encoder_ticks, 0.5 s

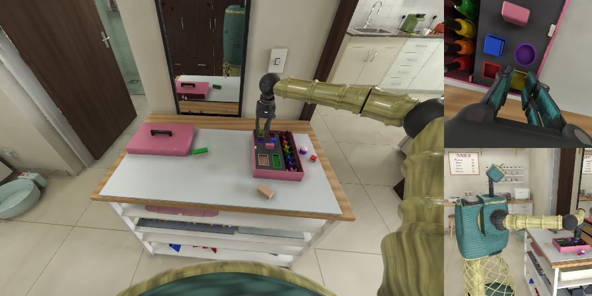R joints 100 49 77 93 97 85 -124, 808 -290 89, -1 0 -100, 23 97 -1, 25. Torso joints 583. Base. Head -7 43. Camera 133 -11 618, 73 -9 -68, -12 -99 0
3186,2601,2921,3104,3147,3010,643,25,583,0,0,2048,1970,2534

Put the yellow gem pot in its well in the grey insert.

3181,2600,2918,3103,3143,3003,643,18,583,0,0,2048,1971,2534
